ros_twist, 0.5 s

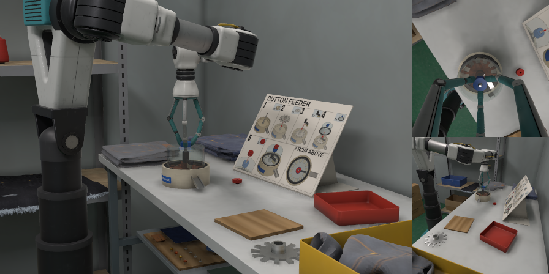R 487 147 132, 0 0 -100, 36 -93 0, 26, tips 0 -19 199, 16 9 199, -17 11 199. Base. Camera -540 -1318 467, 59 79 -17, 80 -60 0

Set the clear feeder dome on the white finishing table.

twist: {linear: {x: -0.005, y: -0.014, z: 0.155}, angular: {x: 0.00, y: 0.00, z: -0.15}}
gripper: {position: 0.011}
thumb: {thumb_x: 0.000, thumb_y: 0.000, thumb_z: 0.000}
index: {index_x: 0.000, index_y: 0.000, index_z: 0.000}
middle: {middle_x: 0.000, middle_y: -0.003, middle_z: -0.001}
cmd_vel: {linear: {x: 0.000, y: 0.000}, angular: {z: 0.000}}
